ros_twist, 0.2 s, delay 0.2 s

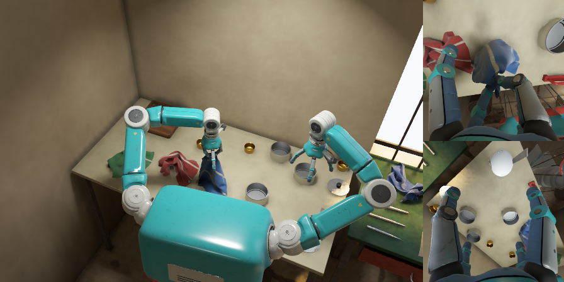R 374 -306 340, 0 -1 -100, 0 100 -1, 126, tips 0 -73 123, 72 0 123, 0 72 123, -72 0 123. L 436 105 203, 0 0 -100, 42 -91 0, 0, tips 0 10 121, 75 0 122, 0 -2 124, -75 0 122. Base. Camera -679 -217 1460, 68 20 -71, 28 -96 0

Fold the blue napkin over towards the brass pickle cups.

right_twist: {linear: {x: 0.000, y: 0.000, z: 0.000}, angular: {x: 0.00, y: 0.00, z: 0.00}}
right_gripper: {position: 0.126}
right_thumb: {thumb_x: 0.000, thumb_y: 0.000, thumb_z: 0.000}
right_index: {index_x: 0.000, index_y: 0.000, index_z: 0.000}
right_middle: {middle_x: 0.000, middle_y: 0.000, middle_z: 0.000}
right_ring: {ring_x: 0.000, ring_y: 0.000, ring_z: 0.000}
left_twist: {linear: {x: 0.076, y: 0.003, z: -0.086}, angular: {x: 0.00, y: 0.00, z: 0.00}}
left_gripper: {position: 0.000}
left_thumb: {thumb_x: 0.000, thumb_y: 0.000, thumb_z: 0.000}
left_index: {index_x: 0.000, index_y: 0.000, index_z: 0.000}
left_middle: {middle_x: 0.000, middle_y: 0.000, middle_z: 0.000}
left_ring: {ring_x: 0.000, ring_y: 0.000, ring_z: 0.000}
cmd_vel: {linear: {x: 0.000, y: 0.000}, angular: {z: 0.00}}
